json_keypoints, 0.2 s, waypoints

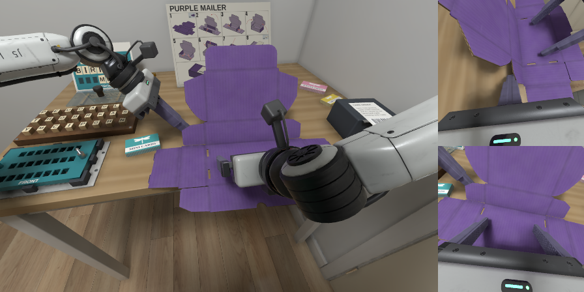R 449 -45 19, 73 17 -66, 23 -97 0, 128. L 531 124 34, 13 -56 -82, -98 -22 0, 0. Base. Head 4 44. Camera 150 6 342, 72 5 -69, 7 -100 0
{"right": {"points": [361.4, -65.4, 99.2, 431.4, 27.3, 19.5, 465.7, -116.5, 19.5]}, "left": {"points": [516.3, 191.2, 132.5, 521.6, 121.9, 34.1, 541.1, 126.3, 34.1]}, "base": [0.0, 0.0, 0.000], "head": [0.068, 0.769]}

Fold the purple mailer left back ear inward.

{"right": {"points": [362.0, -66.4, 87.3, 428.7, 25.5, 3.7, 462.9, -118.4, 3.7]}, "left": {"points": [487.3, 179.2, 142.5, 492.3, 109.9, 44.1, 511.8, 114.3, 44.0]}, "base": [0.4, 0.1, 0.000], "head": [0.070, 0.769]}
